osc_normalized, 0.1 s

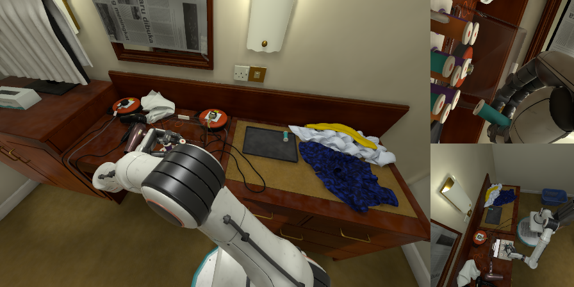R 461 438 197, 53 -80 -29, 85 52 13, 17, tips 21 46 176, 34 84 178, 9 84 178, -15 61 79, -31 59 72. Base. Head 13 48. Camera 17 176 747, 65 15 -74, 22 -98 0

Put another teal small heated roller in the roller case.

[-0.058, 0.173, 0.000, -0.106, -0.027, 0.115, 0.97, 0.000, 0.000, 0.000, 0.000, 0.000, 0.000, 0.000, 0.000, 0.000, 0.000, 0.000, 0.000, 0.000, 0.000, 0.000, 0.000, 0.000, 0.000, 0.000, 0.000]
